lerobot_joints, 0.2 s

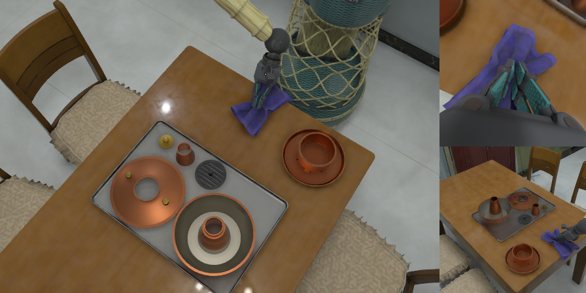R joints 127 57 40 137 50 64 99, 634 -273 829, 58 -10 -81, -17 -98 0, 8. Torso joints 521. Camera 1433 -249 2181, -40 -8 -91, -21 98 0
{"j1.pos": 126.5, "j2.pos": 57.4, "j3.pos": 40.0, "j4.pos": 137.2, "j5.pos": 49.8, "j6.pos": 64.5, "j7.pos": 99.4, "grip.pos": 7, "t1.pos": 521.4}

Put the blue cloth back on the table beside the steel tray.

{"j1.pos": 126.3, "j2.pos": 57.5, "j3.pos": 40.0, "j4.pos": 137.1, "j5.pos": 49.6, "j6.pos": 64.1, "j7.pos": 99.5, "grip.pos": 4, "t1.pos": 521.1}
